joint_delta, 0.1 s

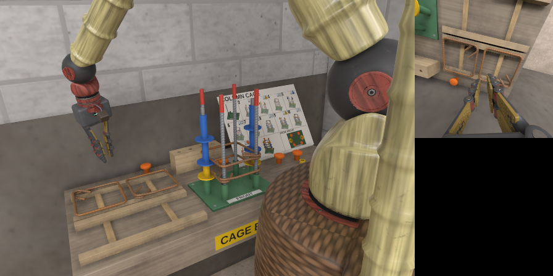R joints -7 32 30 70 -17 42 28, 744 29 179, 15 -18 -97, 17 97 -16, 16. Torso joints 223. Base. Camera -25 480 518, 58 -74 -35, -80 -60 -5

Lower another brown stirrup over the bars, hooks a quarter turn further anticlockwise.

R507578479443569447265500 B500500500
